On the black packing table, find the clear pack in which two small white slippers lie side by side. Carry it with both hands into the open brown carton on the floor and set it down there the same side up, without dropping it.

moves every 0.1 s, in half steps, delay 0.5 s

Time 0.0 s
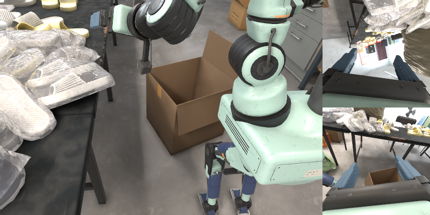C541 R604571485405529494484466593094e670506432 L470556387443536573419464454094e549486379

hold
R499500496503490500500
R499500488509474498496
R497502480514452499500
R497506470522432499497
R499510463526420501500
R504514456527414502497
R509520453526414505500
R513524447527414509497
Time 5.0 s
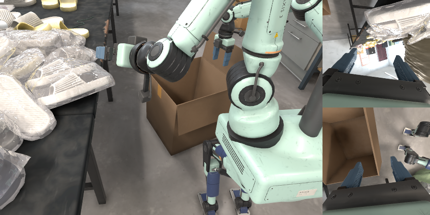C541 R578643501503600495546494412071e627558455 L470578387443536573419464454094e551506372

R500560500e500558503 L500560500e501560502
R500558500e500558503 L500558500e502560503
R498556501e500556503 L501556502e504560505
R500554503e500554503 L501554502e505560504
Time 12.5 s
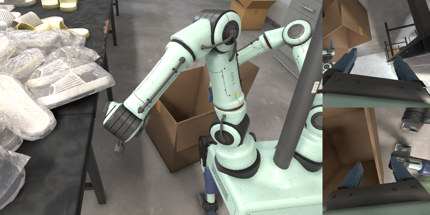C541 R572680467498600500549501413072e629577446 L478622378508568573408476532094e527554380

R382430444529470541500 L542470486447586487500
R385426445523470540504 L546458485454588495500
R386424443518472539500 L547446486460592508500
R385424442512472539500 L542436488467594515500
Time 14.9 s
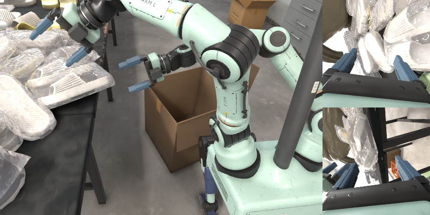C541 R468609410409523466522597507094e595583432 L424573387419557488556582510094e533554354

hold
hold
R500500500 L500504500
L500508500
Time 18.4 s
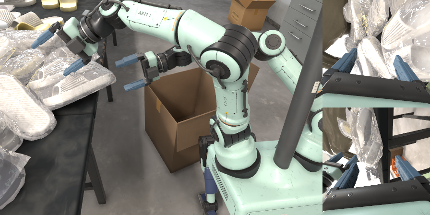C541 R464609408409521465520598508094e592585430 L423582388417555489555583507094e534554353

R466500485
R478500491
hold
hold
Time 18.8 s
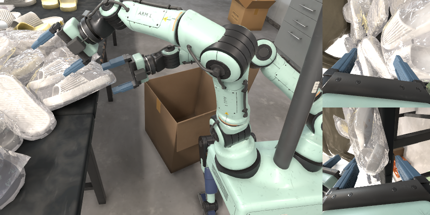C541 R454609404409521464520598508094e582589420 L423582388417555489555583507093e534554353

R499502498500500500460
R499502498500500500460
R499502498500500500460
R497508500500500497490
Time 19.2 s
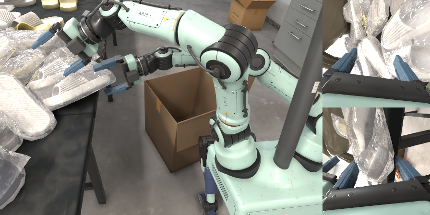C541 R450608403409521465519598508093e578593415 L423582388417555489555583507093e534554353

R497510500500500497490
R499508498500500497490
R499508498502500499490
R500508500503500498490
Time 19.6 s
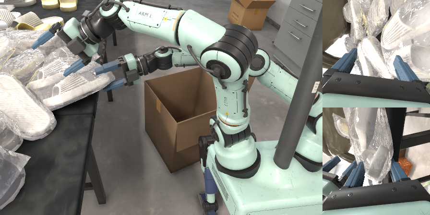C541 R450607402409520465518598507058e578593415 L423582388417555489555583507094e534554353

R500510500502500496490
R506508501500506497490 L504504505
R516508498500514497490 L510504510
R526510498500524497490 L515504516
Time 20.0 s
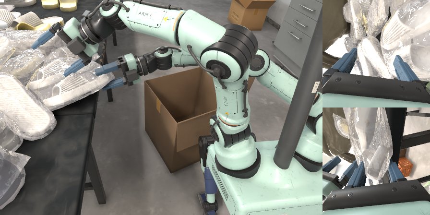C541 R450607402409519465518598507050e578593415 L423582388417555489555583507094e534554353

R535510496502530496490 L519504521
R536510495502534496490 L520504523
R537508492502536496500 L518504524
R532508493502536496500 L515504523
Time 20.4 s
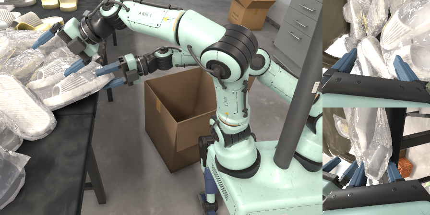C541 R450608402407519467518598506046e579591416 L423582388417555489555583507094e534554353

R530506493503538498500 L514504525
R524506495502538496500 L509504526
R520506493500536497500 L508504527
R514506495500532497500 L504504525
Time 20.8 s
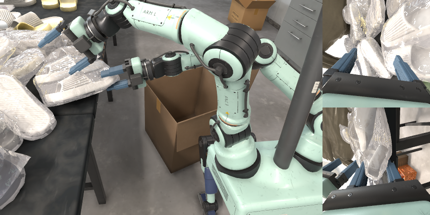C541 R455608402403520485519598502044e585589425 L427582391417555489555583507094e536553354

R509506496500528497500 L501504522
R508508497 L498504517
hold
hold
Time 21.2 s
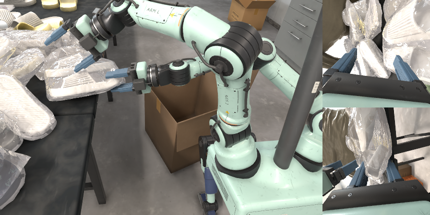C541 R459608401402520505520598498044e585590426 L429582395418556489555583507094e536553355

hold
hold
hold
hold
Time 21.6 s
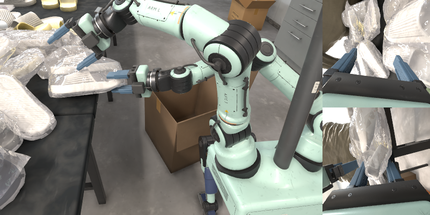C541 R460608400403519517519598496045e584589423 L430582397418556489556583507094e536553356

hold
hold
hold
hold
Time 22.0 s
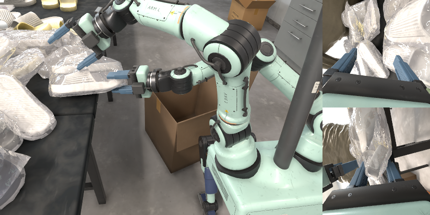C541 R460608400403519517519598496045e584589422 L430582397418556489556583507094e536553356

hold
hold
hold
hold
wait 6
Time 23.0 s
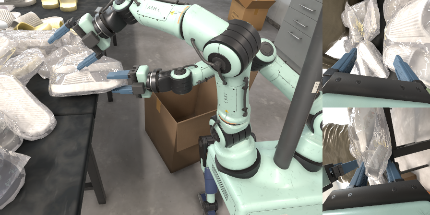C541 R460608400403519517519598496044e584589422 L430582397418556489556583507094e535553356

hold
hold
hold
hold
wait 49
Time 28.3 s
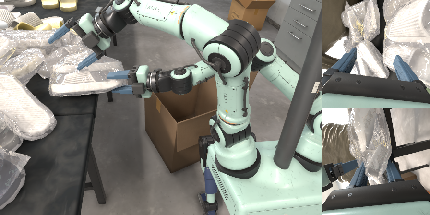C541 R460608400403519517519598496044e584589422 L430582397418556489556583507094e535553356

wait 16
R498500501500500500500
hold
R500502500
hold
hold
R498500501500500500500
hold
R500502500
hold
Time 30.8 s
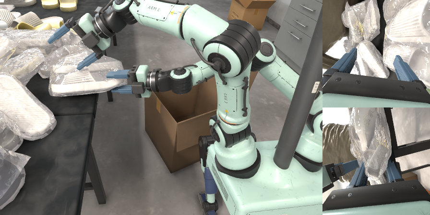C541 R460607400403518517518598495045e584589422 L430582397418556489556583507094e535553356

R498500501500500500500
R498500501
hold
hold
R500502500502500499540
R500502500502500499540
R500502500502500499526
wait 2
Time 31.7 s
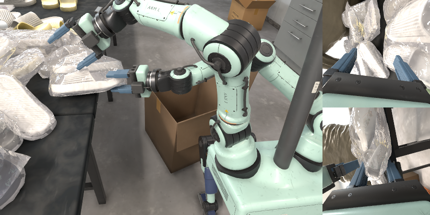C541 R459607400403517517517598494045e583589423 L430582397418556489555583507094e535553356

R517504499502500493500
R543510497504498492500
R567510512502492493500
R578510539501482494500
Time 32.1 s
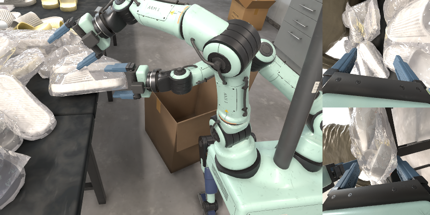C541 R459607400403518517517598495094e583589422 L429582398418556489555583507094e535553356

R562506571500470493500 L506492505
R533506596500462493500 L520472510
R504508605498458491500 L545464516
R487506608498460494500 L570466522
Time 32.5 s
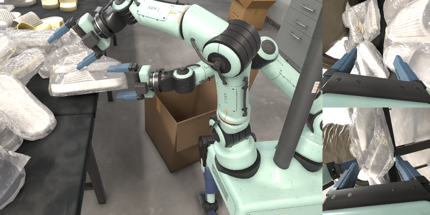C541 R465608400403520516520598497094e587586425 L429582397418556489555583507094e536553356

R482500602499462496500 L594482524
R481494590499468498500e475484461 L607504524500498500500
R483492571500474497500e469500469 L615526518500496503500
R492496542 L617542511498494504500
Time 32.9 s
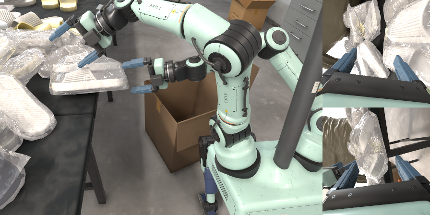C541 R472610413403525498525597501094e600584437 L432579399418556489555583507094e537553355

R496502518500492497500 L614556504498492507500
R500502503 L604570498497490510500e544502479
L588586496496488511500
L568602496497486512500
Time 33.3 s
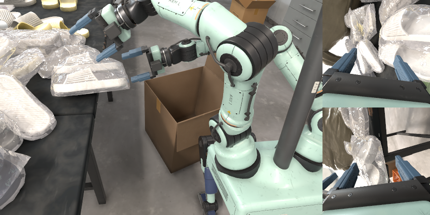C541 R469609429406526480526596505094e598581432 L449578403417555489555583508094e544552351

R500500500 L546608495497486512500
L528600497497488510500
L516580498498492507500
L507548500
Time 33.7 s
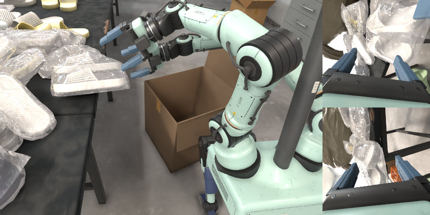C541 R469609431407528476527596506094e596582431 L468591403415549483549587509094e552552347

hold
L500506500
hold
hold
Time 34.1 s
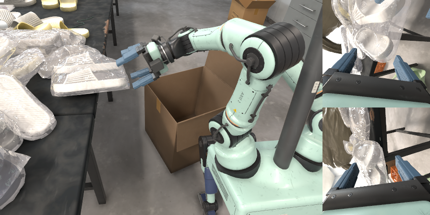C541 R469609431407528476527596506094e596582431 L473605402413544477543590511094e553550353

R480502497 L489502496498500507500
R461504495501500502500 L480506493498500514500
R441506492 L465508487495500519500
R437504490502502503500 L456508486496500521500
R440502491 L453506485495502519500
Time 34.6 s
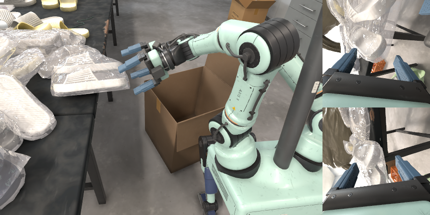C541 R469609431407528476527596506094e596582431 L473608402413544476542590511094e552550354

R446502488 L455504487498502517500
R456502491 L462502489497502512500
R466502491 L468502491499500508500
hold
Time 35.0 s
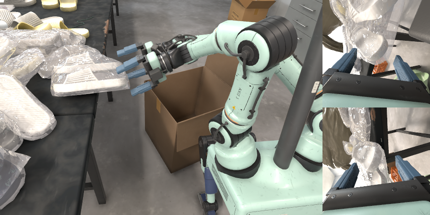C541 R461610431407527477526596507094e588587427 L468609401410535475534594509094e551549358

R490500497 L490500497500500503500
L497500500
R499500498500500503460 L499500498500500500460
R500500500500500503460 L500502500500500500460
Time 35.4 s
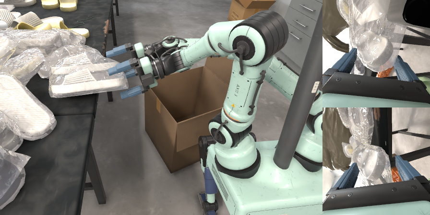C541 R454610429406527477526596507094e580594421 L462609399407528476527596507094e549549362

R500502500500500500460 L500502500500500500460
R497510500500500497490 L497504500499500498490
R498510497502498496490 L496504501500500497490
R499510496503498498490 L498502501500502497490
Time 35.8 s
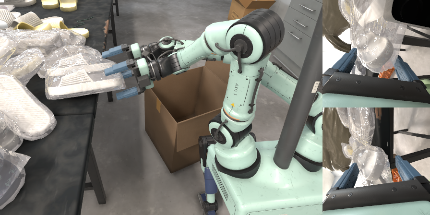C541 R452611429406527477526596507093e579595420 L460609398407526476525597507094e548549363

R499510496503498498490 L498504501502502496490
R501510494503498498490 L498504501500502497490
R501508494503498498490 L497504502500500497490
R501508494503498498490 L497504502500500497490
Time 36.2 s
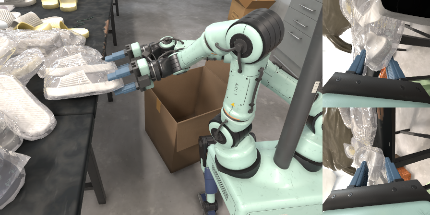C541 R452609429406525478524597505050e579595420 L461609398406525475524597507053e548549363

R499508496503496498490 L497504502502500496490
R501508494503496498490 L498504501502502496490
R500510497503496498490 L498504501502502496490
R502508496503498498490 L498504501500502497490
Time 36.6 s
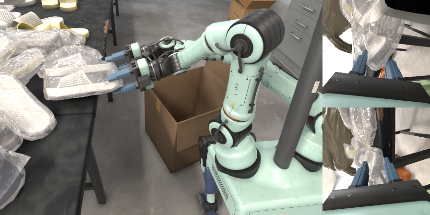C541 R452610429406525478524597505039e579595420 L461609398406525475524597507042e548549363

R499508496503498498490 L497504502500502497490
R499508496503498498490 L497504502500502497490
R499508496503498498490
R502508496504498499490 L498504501500502497490
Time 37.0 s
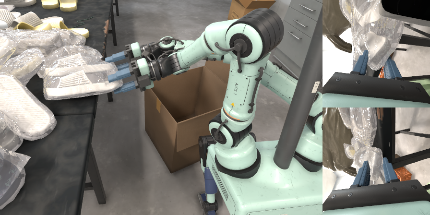C541 R452610429406525478524597505034e579595420 L461609398407525475524597507041e548549363

L498504501500502497490
L498504501500502497490
R499508496503496498500
hold
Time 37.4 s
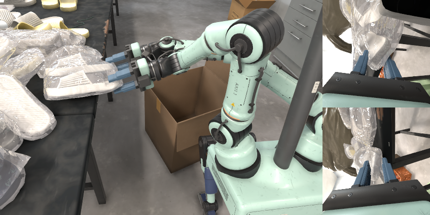C541 R452610429406525478524597505031e579595420 L460609398406525475524597507040e548549363

hold
hold
hold
hold
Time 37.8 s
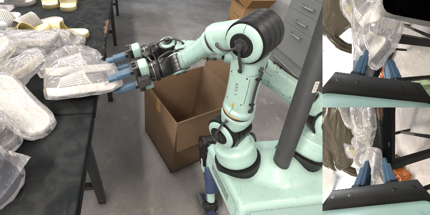C541 R452610429405524478524597505031e579595421 L461609398406525475524597506038e548549363

hold
hold
hold
hold
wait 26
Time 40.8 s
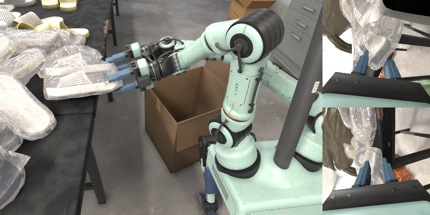C541 R452610429406525478524597505031e579595420 L461609398406525475524597506038e548549363

hold
hold
hold
hold
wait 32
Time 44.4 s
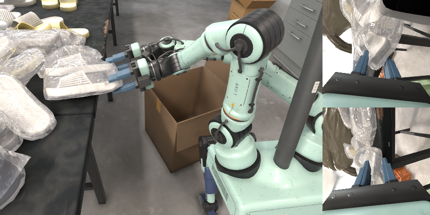C541 R452610429406525478524597505031e579595420 L461609398406525475524597506038e548549363

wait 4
R505494496 L501490502
R508478497 L505474504
R518452497 L512448503
R526428498 L524422505502502499500
R540404502503500500500 L538400506
R554392504 L550386510
R568392511502500499500 L565388516500504500500
R585402518502502496500 L580396522502506499500
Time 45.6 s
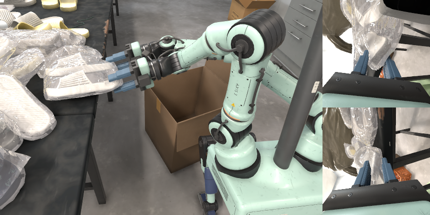C541 R452607429406525478524597505031e580593420 L461607398407525475525597506038e550549361

R602426528502502493500e595412513 L595420533502506496500
R614450537503504490500e607418519 L606444540502508493500
R620480549502508489500 L608468549499512488500
R620502555499512486500 L605488556497516487500
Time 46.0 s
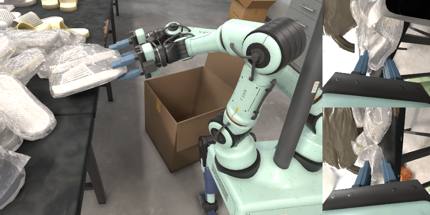C541 R460590430406526479525597506030e587582419 L469589399407527476526596507038e558551351

R615520558495514484500 L598504559493518485500
R611532563494516482500 L591516564492520483500
R607542567493518480500 L584526567491522482500
R602550568491520482500 L577532567491524482500
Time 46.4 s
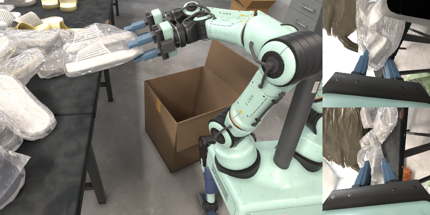C541 R475580435406529482529596505030e603568421 L483579404407530478529595507038e563553346

R599554568490522480500 L571536569489526483500
R595558568490524480500 L567540572488526481500
R591560569490524480500 L561544574488526481500
R586562570490524480500 L557548575490526480500
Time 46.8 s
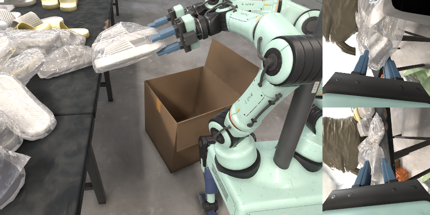C541 R494583445408537489538593499030e619560421 L499580413408538486538592500038e562552347

R582564571491524482500 L553552576491528482500
R579564571493524480500 L549556578491528482500
R575566571493524480500 L547558578493528480500
R572566571494524482500e502498496 L542560578493526480500
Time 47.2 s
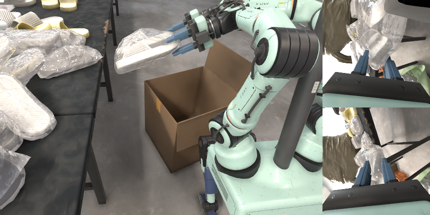C541 R511592456412547499547588487030e629557420 L510586424412547495547587488038e558550353

R566570570494524482500e491498494 L538564579495526481500
R562570571495524481500e480500493 L533568580495526481500
R557570572497524480500e470504497 L530570583497526482500
R555572572498524481500e466508501 L526574583498528481500
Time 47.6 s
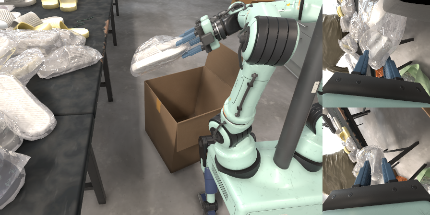C541 R526604469419558509554580473030e634556420 L520597438418557506554580474038e552548363

R551572570498524481500e457510503 L523576583498526481500
R547572568499522483500e454514505 L519578581498526481500
R539566561499520483500e456516508 L517572572499524483500
R529556548500516487500 L512560559499520486500
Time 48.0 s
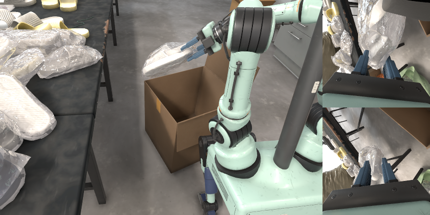C541 R536614480426565517557573463030e631556420 L525606449426565514558573464038e545548374

R519536531501510492500 L509538538
hold
hold
L501498502503502500500
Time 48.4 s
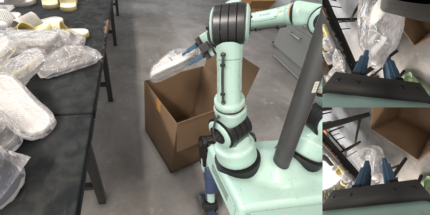C541 R544626491437573525559566454030e624558421 L529619463435573522559566454038e538551387

hold
L500498500502502499500
hold
hold
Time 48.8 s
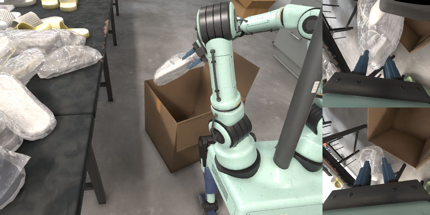C541 R548632496442576529559563450030e621560422 L530626469441576526560563450038e535553392

hold
hold
hold
hold
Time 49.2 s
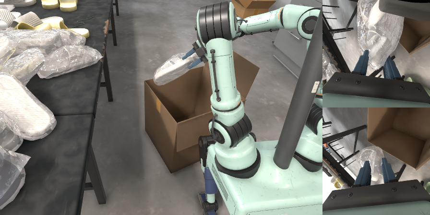C541 R548632496442576529559563450030e621560422 L530626469441576526559563450038e535552391

hold
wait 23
R510518510502504496500 L505518514500506497500
R520536520502510493500 L511542527502512493500
R533562533502518489500 L515570546502520489500
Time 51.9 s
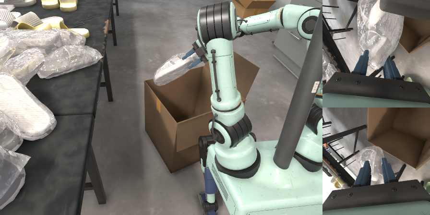C541 R548632496442576529559563450030e621560422 L530626469441577526560563450038e535552391

R540580540501522484500 L518590557501524484500
R542592546499522483500 L520602563499526483500
R541598547498522481500 L520608565498526481500
R538602549495520481500 L520610565497522480500
R532606549494518482500 L519612564494520479500
R528610547491514482500 L515614562493518480500
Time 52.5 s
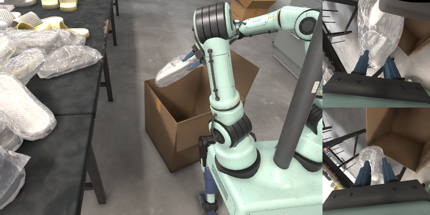C541 R552640501449579534557560445030e617562423 L532635475448579531558560445038e531556398

R525614546491512482500 L513616560491518482500
R521614544491512482500 L511620557492516483500
R516616541492512483500e454592545 L508624554494514482500e466598571
R512618539495510484500 L506626548497512482500e469602564
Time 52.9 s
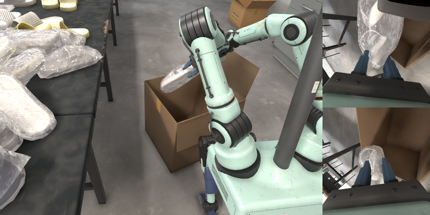C541 R558654508461584537556554437030e607569428 L535651485459584535557553437038e523565412

R508620534496508485500 L503628543497512482500
R506622531498508484500 L502630539499510483500
R506624528499506486500 L502634536501510484500
R508626524502504486500 L507636530503506485500
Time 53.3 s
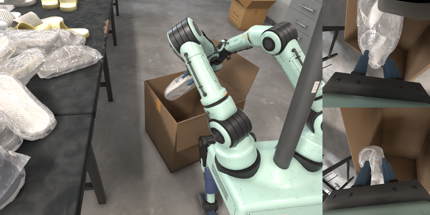C541 R562673515473590535556544429030e598584435 L537671494471590533556543429038e517580425

R513626520503500488500 L513636523505504486500e493612540
R516626518504498489500 L519636515506500488500
R519626515506494491500 L526636511507498490500
R524628512510492493500 L532636506508494491500
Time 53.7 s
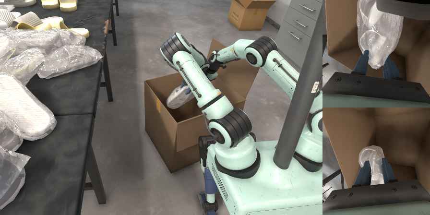C541 R564693521484593534555537425030e591601441 L538693502482593532555536425038e513597434

R528628511510490493500 L538636504508492491500
R530626510511488494500 L541634501510490493500e523622517
R530622507508486494500 L542630498510490493500
R529608505508488497500 L538614496509492496500
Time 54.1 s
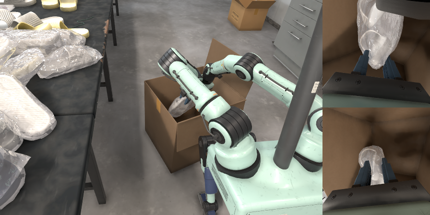C541 R567714525491593535557533425030e589620445 L540716506489594533557533425038e513615440

R525592503508488497500 L533596497508492497500
R522578503506490498500 L529580498508494497500
R520566503506490498500 L525568496506494498500
R515554503506492498500 L522556496506494498500
